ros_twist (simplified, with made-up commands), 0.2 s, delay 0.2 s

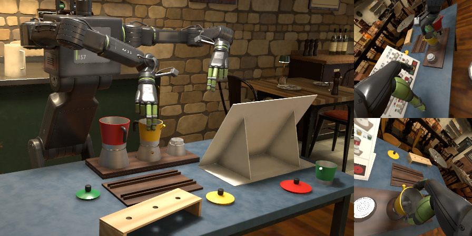R 491 26 147, 1 1 -100, 85 -53 1, 75, tips 14 3 124, 24 94 126, 6 94 125, -10 40 59, -21 40 54. L 451 352 251, 0 0 -100, -65 76 0, 96, tips 16 11 123, 23 -105 124, 6 -105 126, -10 -40 66, -22 -39 60. Base. Camera 1705 -847 567, -75 61 -26, 62 78 6

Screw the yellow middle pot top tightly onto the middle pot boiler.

right_twist: {linear: {x: 0.001, y: -0.003, z: -0.002}, angular: {x: -0.01, y: -0.02, z: -0.11}}
right_gripper: {position: 0.061}
right_thumb: {thumb_x: 0.000, thumb_y: 0.000, thumb_z: 0.000}
right_index: {index_x: 0.000, index_y: 0.000, index_z: 0.000}
right_middle: {middle_x: 0.000, middle_y: 0.000, middle_z: 0.000}
right_ring: {ring_x: 0.000, ring_y: 0.000, ring_z: 0.000}
right_little: {little_x: -0.002, little_y: 0.005, little_z: -0.011}
left_twist: {linear: {x: 0.000, y: -0.003, z: 0.001}, angular: {x: 0.00, y: 0.00, z: 0.00}}
left_gripper: {position: 0.096}
left_thumb: {thumb_x: 0.000, thumb_y: 0.000, thumb_z: 0.000}
left_index: {index_x: 0.000, index_y: 0.000, index_z: 0.000}
left_middle: {middle_x: 0.000, middle_y: 0.000, middle_z: 0.000}
left_ring: {ring_x: 0.000, ring_y: 0.000, ring_z: 0.000}
left_little: {little_x: 0.000, little_y: 0.000, little_z: 0.000}
cmd_vel: {linear: {x: 0.000, y: 0.000}, angular: {z: 0.00}}
